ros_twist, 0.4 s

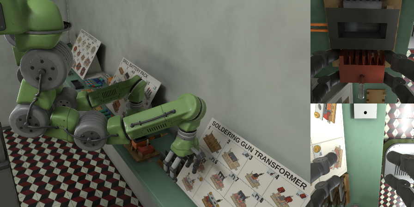R 441 -371 148, 0 0 -100, -100 -2 0, 67, tips 19 -41 147, 18 41 147, -18 41 147, -18 -41 147. L 466 19 58, 1 1 -100, -100 1 -1, 53, tips 18 34 146, 18 -35 146, -18 -35 146, -18 34 146. Base. Camera -44 -915 787, 49 74 -47, 85 -52 6

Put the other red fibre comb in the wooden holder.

right_twist: {linear: {x: 0.000, y: 0.000, z: 0.000}, angular: {x: 0.00, y: 0.00, z: 0.00}}
right_gripper: {position: 0.067}
right_thumb: {thumb_x: 0.000, thumb_y: 0.000, thumb_z: 0.000}
right_index: {index_x: 0.000, index_y: 0.000, index_z: 0.000}
right_middle: {middle_x: 0.000, middle_y: 0.000, middle_z: 0.000}
right_ring: {ring_x: 0.000, ring_y: 0.000, ring_z: 0.000}
left_twist: {linear: {x: 0.002, y: 0.000, z: -0.010}, angular: {x: 0.00, y: 0.00, z: 0.00}}
left_gripper: {position: 0.039}
left_thumb: {thumb_x: 0.000, thumb_y: 0.058, thumb_z: 0.023}
left_index: {index_x: 0.000, index_y: -0.084, index_z: 0.044}
left_middle: {middle_x: 0.000, middle_y: -0.080, middle_z: 0.042}
left_ring: {ring_x: 0.000, ring_y: 0.079, ring_z: 0.041}
cmd_vel: {linear: {x: 0.000, y: 0.000}, angular: {z: 0.000}}
